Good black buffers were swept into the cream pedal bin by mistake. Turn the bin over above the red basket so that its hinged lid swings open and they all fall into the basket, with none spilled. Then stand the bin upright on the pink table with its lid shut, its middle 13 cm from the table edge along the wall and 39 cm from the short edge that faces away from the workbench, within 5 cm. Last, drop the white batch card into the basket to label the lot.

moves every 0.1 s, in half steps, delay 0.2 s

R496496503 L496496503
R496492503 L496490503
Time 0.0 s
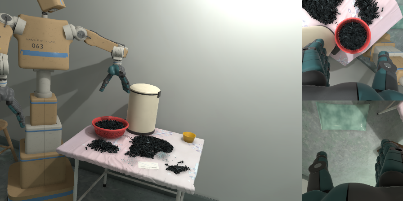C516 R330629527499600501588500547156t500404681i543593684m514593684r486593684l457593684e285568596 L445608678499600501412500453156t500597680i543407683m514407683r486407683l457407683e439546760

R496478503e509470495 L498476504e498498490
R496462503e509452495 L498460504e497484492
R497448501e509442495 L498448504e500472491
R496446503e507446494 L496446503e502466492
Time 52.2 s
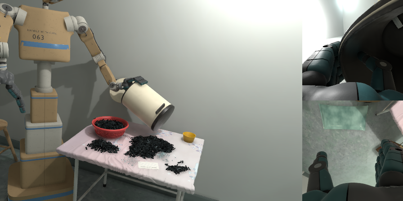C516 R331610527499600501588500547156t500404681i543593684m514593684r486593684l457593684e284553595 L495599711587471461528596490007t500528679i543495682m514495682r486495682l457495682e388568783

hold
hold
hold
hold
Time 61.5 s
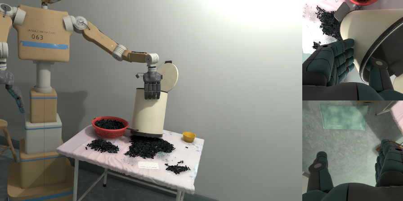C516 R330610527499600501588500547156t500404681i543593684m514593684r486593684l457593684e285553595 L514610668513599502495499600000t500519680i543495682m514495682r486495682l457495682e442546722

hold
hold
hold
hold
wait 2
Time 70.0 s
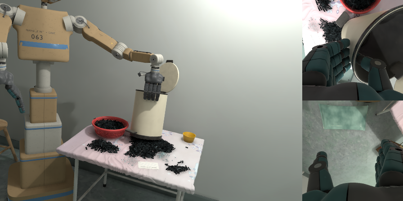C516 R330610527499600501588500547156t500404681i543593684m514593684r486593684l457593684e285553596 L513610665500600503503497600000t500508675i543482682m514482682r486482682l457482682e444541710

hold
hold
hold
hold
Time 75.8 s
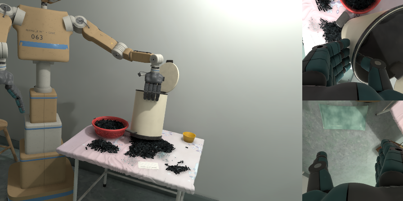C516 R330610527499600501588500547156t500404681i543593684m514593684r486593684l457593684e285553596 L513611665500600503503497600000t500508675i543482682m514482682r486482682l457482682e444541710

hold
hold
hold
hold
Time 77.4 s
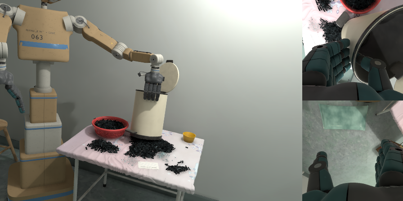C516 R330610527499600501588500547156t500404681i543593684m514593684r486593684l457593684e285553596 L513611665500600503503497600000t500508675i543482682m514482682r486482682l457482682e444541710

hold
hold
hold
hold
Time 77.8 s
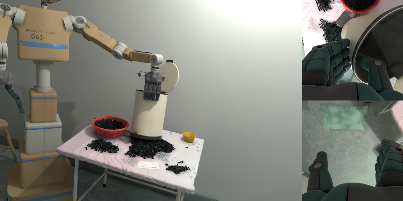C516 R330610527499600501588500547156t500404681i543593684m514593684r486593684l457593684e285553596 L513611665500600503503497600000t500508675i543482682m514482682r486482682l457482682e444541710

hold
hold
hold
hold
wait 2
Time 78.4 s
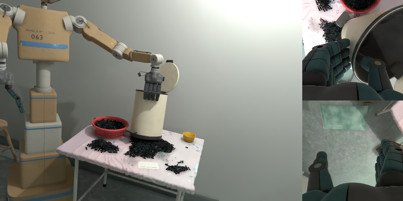C516 R330610527499600501588500547156t500404681i543593684m514593684r486593684l457593684e285553596 L513611665500600503503497600000t500508675i543482682m514482682r486482682l457482682e444541710

hold
hold
hold
hold
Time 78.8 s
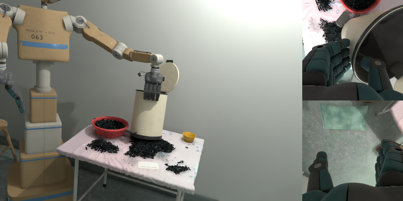C516 R330610527499600501588500547156t500404681i543593684m514593684r486593684l457593684e285553596 L513611665500600503503497600000t500508675i543482682m514482682r486482682l457482682e444541710

hold
hold
hold
hold
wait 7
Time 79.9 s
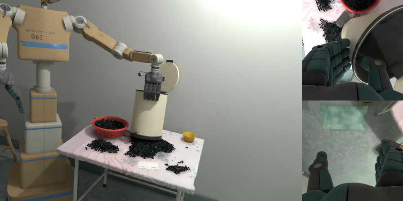C516 R330610527499600501588500547156t500404681i543593684m514593684r486593684l457593684e285553596 L513611665500600503503497600000t500508675i543482682m514482682r486482682l457482682e444541710

hold
hold
hold
hold
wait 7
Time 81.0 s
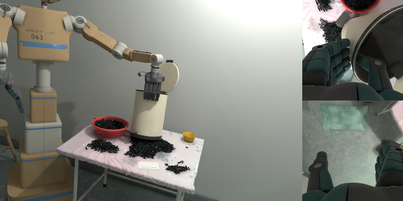C516 R330610527499600501588500547156t500404681i543593684m514593684r486593684l457593684e285553596 L513611665500600503503497600000t500508675i543482682m514482682r486482682l457482682e444541710

hold
hold
hold
hold
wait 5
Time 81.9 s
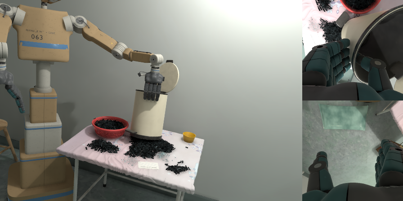C516 R330610527499600501588500547156t500404681i543593684m514593684r486593684l457593684e285553596 L513611665500600503503497600000t500508675i543482682m514482682r486482682l457482682e444541710

hold
hold
hold
hold
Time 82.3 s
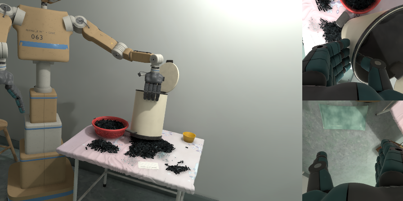C516 R330610527499600501588500547156t500404681i543593684m514593684r486593684l457593684e285553596 L513611665500600503503497600000t500508675i543482682m514482682r486482682l457482682e444541710

hold
hold
hold
hold
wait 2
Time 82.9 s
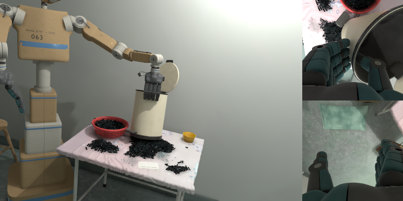C516 R330610527499600501588500547156t500404681i543593684m514593684r486593684l457593684e285553596 L513611665500600503503497600000t500508675i543482682m514482682r486482682l457482682e444541710

hold
hold
hold
hold
hold
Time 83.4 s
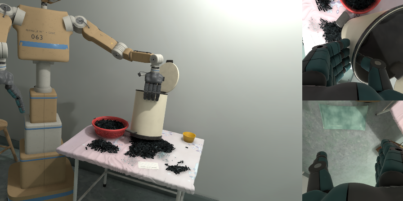C516 R330610527499600501588500547156t500404681i543593684m514593684r486593684l457593684e285553596 L513611665500600503503497600000t500508675i543482682m514482682r486482682l457482682e444541710

hold
hold
hold
hold
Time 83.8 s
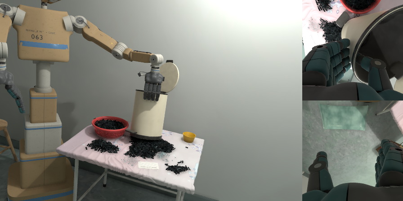C516 R330610527499600501588500547156t500404681i543593684m514593684r486593684l457593684e285553596 L513611665500600503503497600000t500508675i543482682m514482682r486482682l457482682e444541710

hold
hold
hold
hold
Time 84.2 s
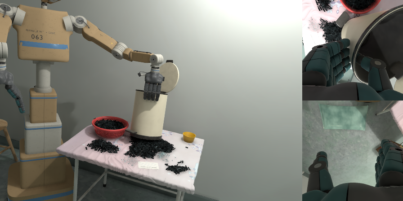C516 R330610527499600501588500547156t500404681i543593684m514593684r486593684l457593684e285553596 L513611665500600503503497600000t500508675i543482682m514482682r486482682l457482682e444541710

hold
hold
hold
hold
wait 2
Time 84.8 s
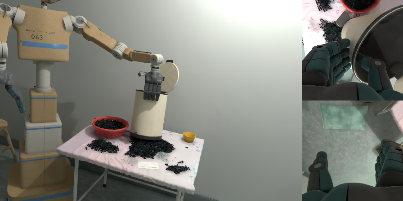C516 R330610527499600501588500547156t500404681i543593684m514593684r486593684l457593684e285553596 L513611665500600503503497600000t500508675i543482682m514482682r486482682l457482682e444541710

hold
hold
hold
hold
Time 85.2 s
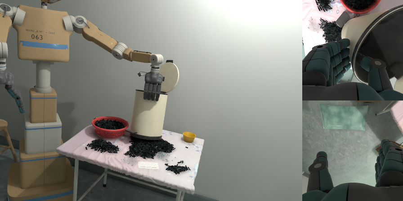C516 R330610527499600501588500547156t500404681i543593684m514593684r486593684l457593684e285553596 L513611665500600503503497600000t500508675i543482682m514482682r486482682l457482682e444541710

hold
hold
hold
hold
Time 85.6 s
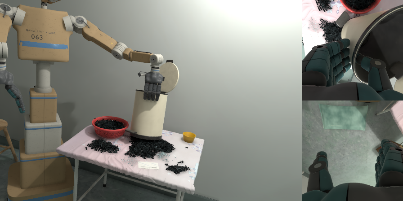C516 R330610527499600501588500547156t500404681i543593684m514593684r486593684l457593684e285553596 L513611665500600503503497600000t500508675i543482682m514482682r486482682l457482682e444541710

hold
hold
hold
L495506520502498501500
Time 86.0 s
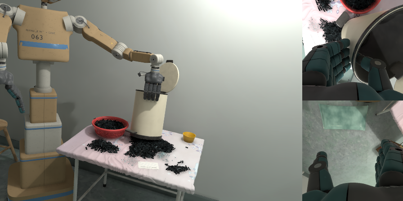C516 R330610527499600501588500547156t500404681i543593684m514593684r486593684l457593684e285553596 L513611665500600503503497600000t500508675i543482682m514482682r486482682l457482682e444541710

L496494518497498501500
L500488518492496498500
L503482517487494499500t500488494i500509497m500509497r500509497l500509497
R492496503 L506482520485488500500
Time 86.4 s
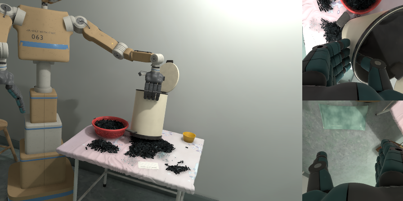C516 R331610527499600501588500547156t500404681i543593684m514593684r486593684l457593684e285553596 L514610666499600500502500600000t500509675i543483682m514483682r486483682l457483682e444541712

L511482523481480498500t500487494
L518484524481476498500
L520486523482472496500
L523488522483468494500t500485493i500508498m500506498r500507498l500508498
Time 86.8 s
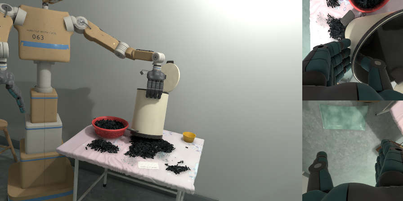C516 R331610527499600501588500547156t500404681i543593684m514593684r486593684l457593684e284553595 L517608670500599488492512599000t500509676i543485682m514485682r486485682l457485682e445540722

L523482526485468495500
L524482529485468495500m500506498
L523484531484468492500t500484492i500508497m500507498r500507498l500508497
L519486531485468491500i500508497l500508497
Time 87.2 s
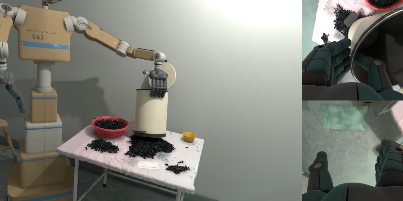C516 R331610527499600501588500547156t500404681i543593684m514593684r486593684l457593684e284553595 L523607674506597477471524592000t500509677i543486682m514485682r486485682l457486682e445538730

L515484534486468491500
L510486536486468491500
R495498502 L507486536487468490500
L504486539487466490500
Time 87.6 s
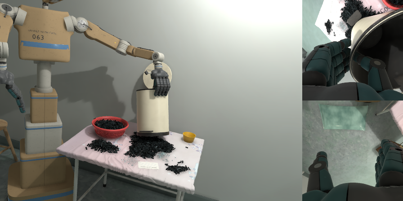C516 R331610527499600501588500547156t500404681i543593684m514593684r486593684l457593684e284553595 L528605679518593469452536580000t500509677i543486682m514486683r486486683l457486682e444537742

L500486542487466490500
L498486541490468489500
L498486543493468488500
L494486541491468487500
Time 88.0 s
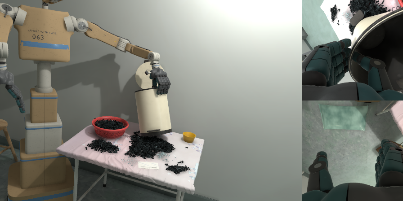C516 R330610527499600501588500547156t500404681i543593684m514593684r486593684l457593684e284553595 L529604685530589467439545565000t500509677i543486683m514486683r486486683l457486682e441533756

L489488537491468487500
L482490534491468487500t500483491i500508497l500508497
L472492531492470485500
L464494530492470485500
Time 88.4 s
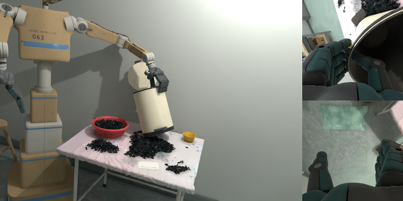C516 R330610527499600501588500547156t500404681i543593684m514593684r486593684l457593684e284553595 L529603693548583471429556544000t500509677i543486682m514486682r486486683l457486682e438526767

L460498528492470483500
L461498526493472481500
L467496524493472481500
L469492519494472480500
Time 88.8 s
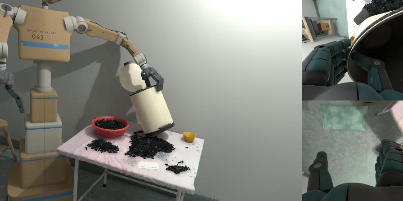C516 R330610527499600501588500547156t500404681i543593684m514593684r486593684l457593684e284553595 L522603698564574479430567524000t500508676i543486683m514486683r486486683l457486683e434521774

L465488514495476478500
L447492509497478474500
L431496505498482471500
L419500504497488468500
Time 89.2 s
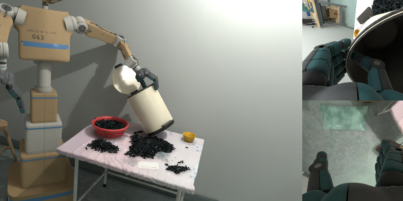C516 R331610527499600501588500547156t500404681i543593684m514593684r486593684l457593684e285552595 L517603702576564488437577510000t500508676i543486683m514486683r486486683l457486683e430528778

L420502507498496466500
L424502511496504465500
L430500518496510467500
L435502520498516471500
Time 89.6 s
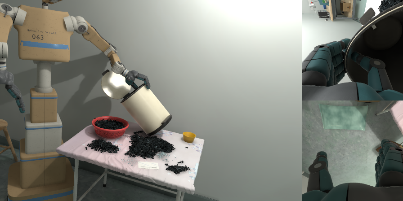C516 R330610527499600501588500547156t500404681i543593684m514593684r486593684l457593684e284553595 L500604703590542494458591503000t500508676i543486683m514486683r486486683l457486683e413551782

R496496503 L441502517499518478500
L461494508500512487500
hold
Lt500484492i500508497m500508497r500508497l500508497
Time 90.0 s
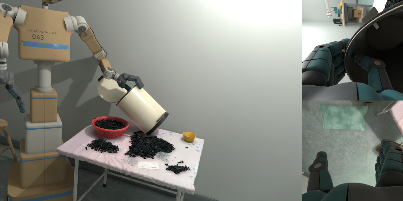C516 R330610527499600501588500547156t500404681i543593684m514593684r486593684l457593684e284553595 L488607708595526484474597504000t500509677i543487683m514487683r486487683l457487682e391562788

hold
hold
Lm500507497r500507497
L495490502
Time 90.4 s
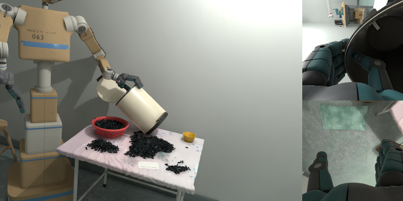C516 R331610527499600501588500547156t500404681i543593684m514593684r486593684l457593684e285552595 L487607707595525483475597504000t500510677i543488682m514488682r486488682l457488682e389562788

hold
hold
hold
hold
hold
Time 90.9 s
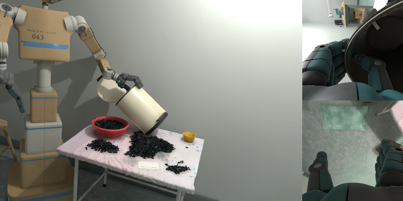C516 R330610527499600501588500547156t500404681i543593684m514593684r486593684l457593684e285552595 L487606707595525483475597504000t500510677i543488682m514488682r486488682l457488682e389562788

Lt500484492i500507497r500506497l500506497
L496496500t500492497i500503499m500503499r500503499l500503499
Lt500501500i500499500m500499500r500499500l500499500
hold
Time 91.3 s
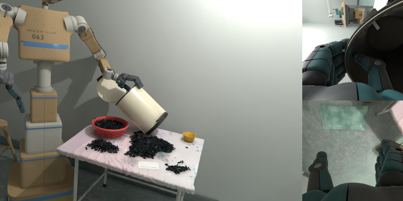C516 R331610527499600501588500547156t500404681i543593684m514593684r486593684l457593684e285552595 L487606707595525483475597504000t500510677i543488682m514488682r486488682l457488682e389562788

Lt500502500i500498500m500498500r500498500l500498500
Lt500501500i500498500m500498500r500498500l500498500
Lt500501500i500497500m500497500r500497500l500497500
Lt500501500
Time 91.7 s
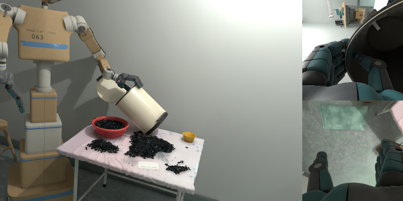C516 R330610527499600501588500547156t500404681i543593684m514593684r486593684l457593684e285552595 L487606707595524483476597504001t500513678i543486683m514486683r486486683l457486683e389563788

hold
L496496503t500501499
Lt500501499
L503496504
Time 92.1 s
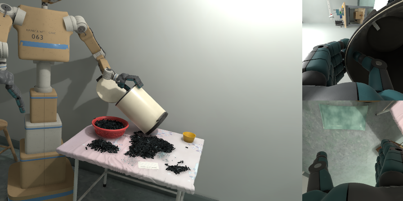C516 R330610527499600501588500547156t500404681i543593684m514593684r486593684l457593684e285552595 L487606707595524483476597504004t500514678i543484683m514484683r486484683l457484683e389563788

L509498504
L514502502
L513504500
L507502499
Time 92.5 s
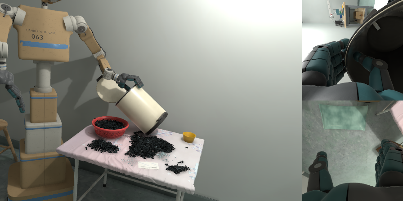C516 R330610527499600501588500547156t500404681i543593684m514593684r486593684l457593684e285552595 L488606707595524483476597504006t500515677i543484683m514484683r486484683l457484683e390562788

L500498500
hold
hold
hold
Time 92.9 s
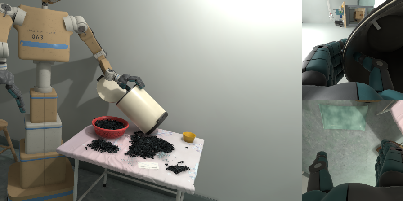C516 R331610527499600501588500547156t500404681i543593684m514593684r486593684l457593684e285552595 L490608707595524483476597504006t500515677i543484683m514484683r486484683l457484683e391562787

Lt500499501
L502498501
L507502499
L512506499
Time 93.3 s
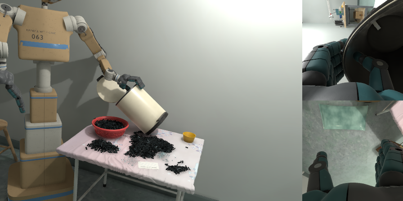C516 R330610527499600501588500547156t500404681i543593684m514593684r486593684l457593684e285552595 L490608707595524483476597504006t500515677i543484683m514484683r486484683l457484683e391562787

L514508498t500499500
L512506499
L504500500
Lt500498499
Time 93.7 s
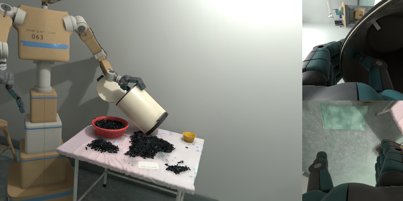C516 R330610527499600501588500547156t500404681i543593684m514593684r486593684l457593684e285552595 L493610707595524483476597504006t500515678i543484683m514484683r486484683l457484683e392564785

L497496501t500505503i500499501m500499501r500499501l500499501
Li500503501m500503501r500503501l500503501
Lt500505503
Li500505500m500505500r500505500l500505500
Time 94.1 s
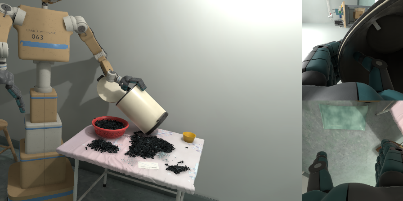C516 R330610527499600501588500547156t500404681i543593684m514593684r486593684l457593684e285552595 L494610706595524483476597504006t500515678i543483683m514483683r486483683l457483683e393564785

Li500505500m500505500r500505500l500505500
Lt500501500i500505500m500505500r500505500l500505500
Lt500499500i500501500m500501500r500501500l500501500
Lt500492497i500501499m500501499r500501499l500501499
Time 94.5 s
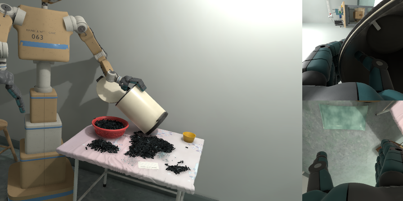C516 R330610527499600501588500547156t500404681i543593684m514593684r486593684l457593684e285552595 L494610706595524483476597504006t500520681i543488684m514488684r486488684l457488684e393564785

Lt500484493i500504497m500504497r500504497l500504497
Lt500481492i500506497m500506497r500506497l500506497
Lt500482492
Lt500481491i500506497m500506497r500506497l500506497
